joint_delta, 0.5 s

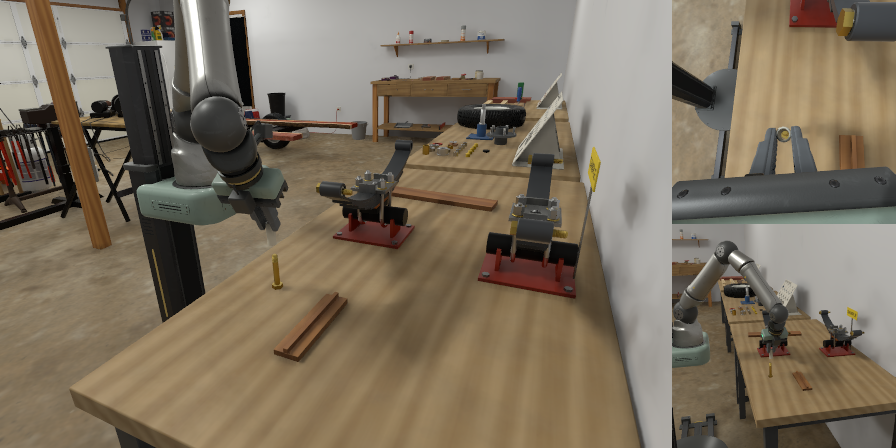R joints 35 36 -11 101 27 70 24, 412 -247 942, -5 50 -87, 99 10 0, 16. Torso joints 534. Base. Camera 829 -833 1216, -40 84 -37, 91 42 -3

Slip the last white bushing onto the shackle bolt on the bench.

R501511502502503489494484 B500500500
